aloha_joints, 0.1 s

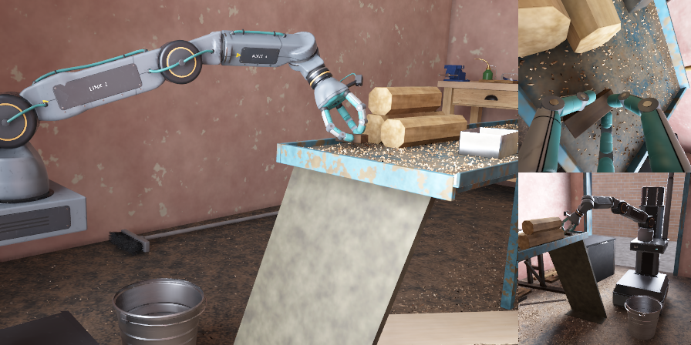R joints 23 65 26 -56 78 106, 732 -426 814, 17 -62 -76, -82 -51 23, 24, tips 0 -23 146, 11 7 142, -19 15 145. Torso joints 274. Camera -293 -1243 970, 64 74 -20, 76 -65 3
[0.405, 1.131, 0.448, -0.970, 1.353, 1.847, 0.17, 0.000, -0.023, 0.146, 0.011, 0.007, 0.142, -0.019, 0.015, 0.145, 0.274]

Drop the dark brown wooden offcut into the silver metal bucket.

[0.401, 1.054, 0.521, -0.963, 1.327, 1.866, 0.06, 0.000, -0.016, 0.143, 0.010, 0.006, 0.141, -0.013, 0.005, 0.142, 0.274]
